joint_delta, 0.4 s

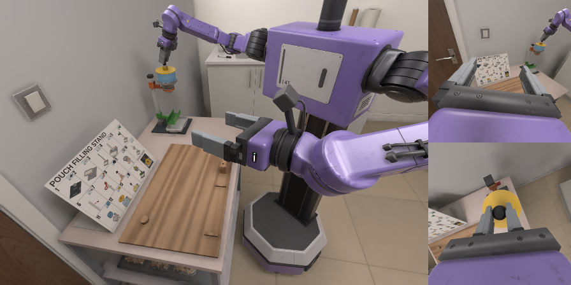R joints 115 120 92 110 23 121 4, 293 -679 414, 21 -42 -88, -89 -46 1, 28. L joints 128 54 44 107 47 -41 67, 543 86 488, 27 -96 -6, -96 -26 -14, 94. Torso joints 833. Base. Camera 733 351 710, -45 -65 -62, -79 61 -6

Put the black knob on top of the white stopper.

R493496514500498517492490 L502499500500500500502500 T499 B500500500
